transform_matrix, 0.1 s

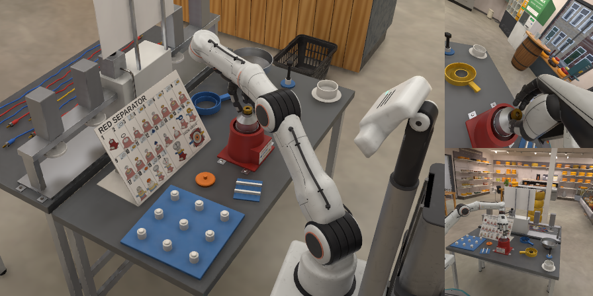R 473 -501 970, -5 -1 -100, -92 -39 5, 35, tips 21 38 177, 34 95 178, 9 94 178, -14 57 88, -30 56 82. Base. Camera -19 950 2086, 29 -71 -65, -93 -38 0
matrix: 0.387 -0.921 -0.055 0.473 -0.922 -0.387 -0.006 -0.501 -0.015 0.053 -0.998 0.970; gripper: 0.035; thumb: 0.021 0.038 0.177; index: 0.034 0.095 0.178; middle: 0.009 0.094 0.178; ring: -0.014 0.057 0.088; little: -0.030 0.056 0.082
base: 0.000 0.000 0.000

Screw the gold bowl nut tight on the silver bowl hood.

matrix: 0.612 -0.790 -0.051 0.474 -0.791 -0.612 -0.012 -0.500 -0.022 0.047 -0.999 0.972; index: 0.034 0.094 0.178; ring: -0.014 0.057 0.090; little: -0.030 0.056 0.084
